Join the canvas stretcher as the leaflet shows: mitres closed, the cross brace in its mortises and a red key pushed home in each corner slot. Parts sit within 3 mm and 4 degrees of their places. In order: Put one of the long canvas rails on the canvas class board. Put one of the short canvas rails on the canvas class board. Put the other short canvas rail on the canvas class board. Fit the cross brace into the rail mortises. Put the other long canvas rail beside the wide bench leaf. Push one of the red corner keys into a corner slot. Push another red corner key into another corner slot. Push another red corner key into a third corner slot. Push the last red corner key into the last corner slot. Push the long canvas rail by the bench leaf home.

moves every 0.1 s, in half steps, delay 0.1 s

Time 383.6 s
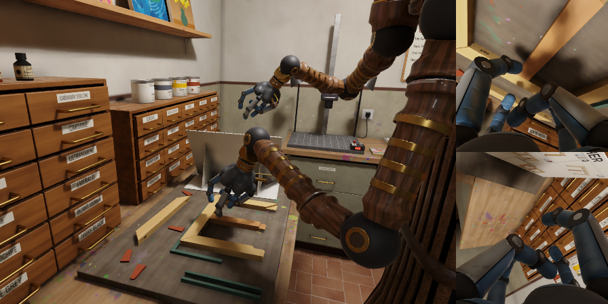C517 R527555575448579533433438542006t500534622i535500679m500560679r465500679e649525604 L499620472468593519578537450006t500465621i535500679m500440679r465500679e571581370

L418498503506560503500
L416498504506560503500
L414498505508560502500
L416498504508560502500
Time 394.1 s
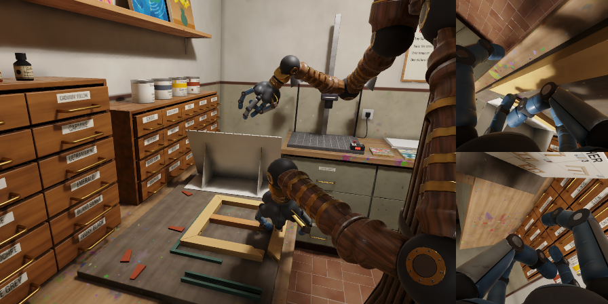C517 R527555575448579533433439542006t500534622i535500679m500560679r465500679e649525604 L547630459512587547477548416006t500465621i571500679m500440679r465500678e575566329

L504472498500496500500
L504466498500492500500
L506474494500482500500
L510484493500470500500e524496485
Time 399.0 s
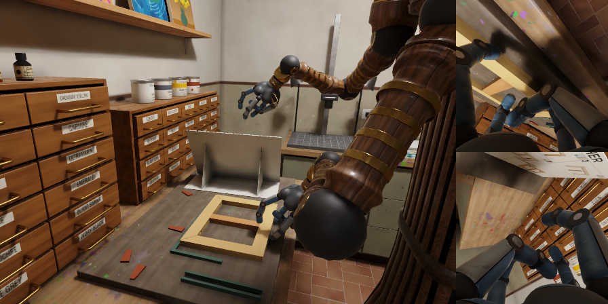C517 R527555575448579533433439542006t500534622i535500679m500560679r465500679e649525604 L543630456452587514583550475006t500465622i575496679m500440679r465495679e542560348

L500462500r500506500
L500470500r500501500
Lr500498500
Lr500498500
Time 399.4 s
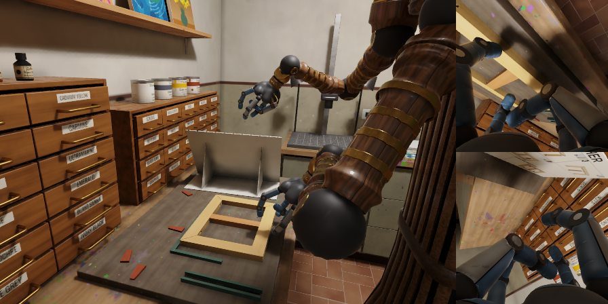C517 R527555575448579533433438542005t500534622i535500679m500560679r465500679e649525604 L543624456452587514583550475006t500465622i575500679m500440679r465502679e542559348

hold
L503496496
L504492498
L492486511
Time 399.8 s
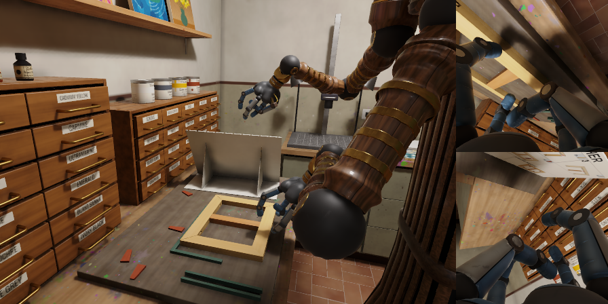C517 R527555575448579533433439542006t500534622i535500679m500560679r465500679e649525604 L543624456452587514583550475006t500465621i575500679m500440679r465500679e542559348

L476480531
L454482554499500498500
L436490575
L427496589e491518573
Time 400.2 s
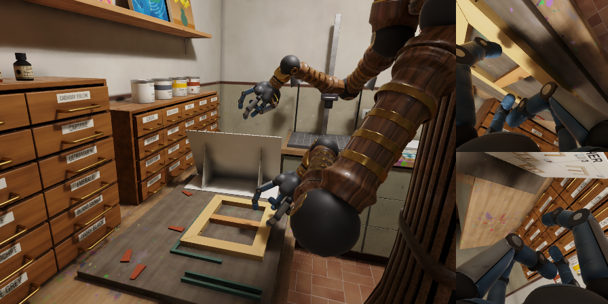C517 R527555575448579533433438542005t500534622i535500679m500560679r465500679e649525604 L538621463453587513584549475006t500466622i575500679m500440679r465500679e542562354

L423498594502500499500e486514580
L421498594e484508581
L421498594502502499500e479500584
L428498586e476492579
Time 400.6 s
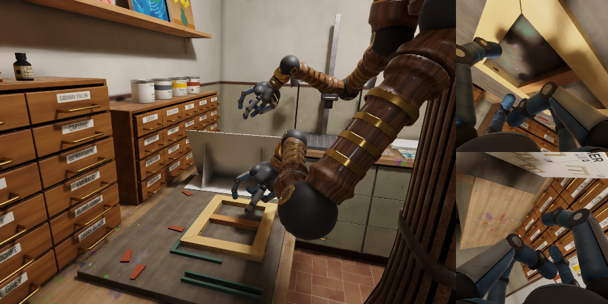C517 R527555575448579533433439542005t500534622i535500679m500560679r465500679e649525604 L521621483454588512585547475006t500465621i575500679m500440679r465500679e540565371

L440498573e477488567
L455504551e483488545
L475516529e493494524
L488528511
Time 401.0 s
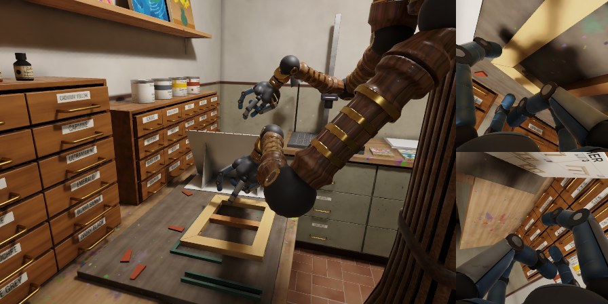C517 R527555575448579533433439542006t500534622i535500679m500560679r465500679e649525604 L507622499455589512585546474006t500466622i575500679m500440679r465500679e535563387

L496536502
L501534497
L501524497
L501512497
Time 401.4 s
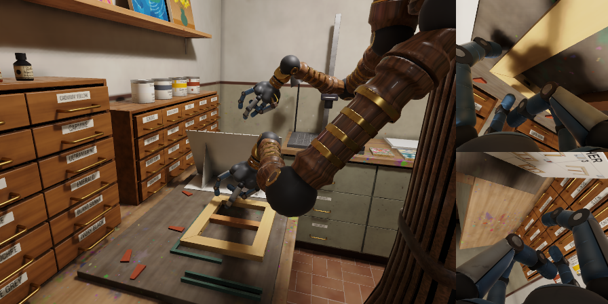C517 R527555575448579533433438542005t500534622i535500679m500560679r465500679e649525604 L506629501455588513585547475006t500465621i575500679m500440679r465500679e537564388

hold
L503498494
L503498494
L505498493
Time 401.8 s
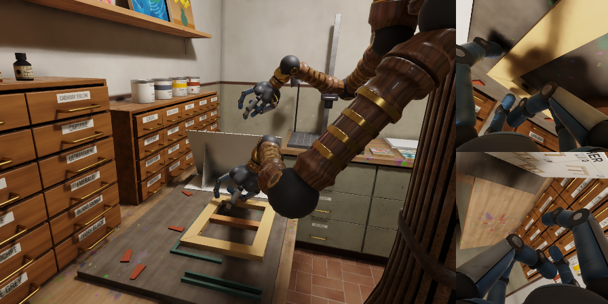C517 R527555575448579533433439542006t500534622i535500679m500560679r465500679e649525604 L506630501455588513584547475006t500465622i575500679m500440679r465500679e537565387

L504498491
L504498491
L502498492
hold
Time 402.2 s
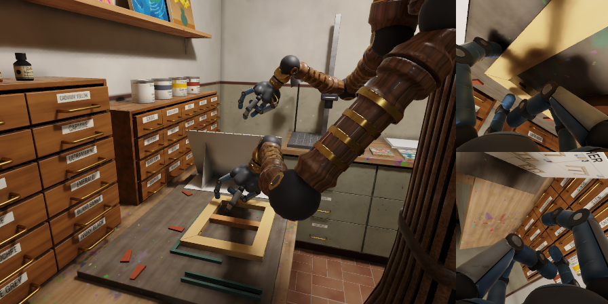C517 R527555575448579533433439542005t500534622i535500679m500560679r465500679e649525604 L506630500455588513584547475006t500465622i575500679m500440679r465500679e538565386

L502500495
hold
hold
hold
